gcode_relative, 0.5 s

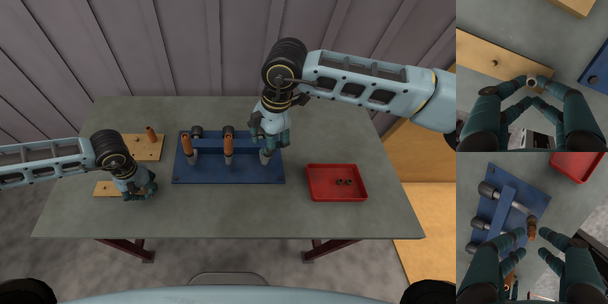R 448 -94 184, -1 0 -100, -89 -46 0, 19, tips 19 -18 131, 19 18 131, -19 18 131, -19 -18 131. L 379 252 29, 0 0 -100, 39 -92 0, 10, tips 19 12 130, 19 -14 131, -19 -6 128, -19 7 128. Base. Head 0 57. Camera 124 1 634, 55 0 -84, 0 -100 0

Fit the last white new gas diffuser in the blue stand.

T1 G91 G1 X18.1 Y-5.7 Z-0.3 A-0.2 B-0.3 C-61.1 S19.4
T2 G91 G1 X0.0 Y0.0 Z0.0 A0.0 B0.0 C0.0 S0.0
T2 M100 (thumb) 0.0 2.1 0.7
T2 M100 (index) 0.0 -2.9 1.1
T2 M100 (middle) 0.0 -2.1 1.1
T2 M100 (ring) 0.0 2.3 1.2
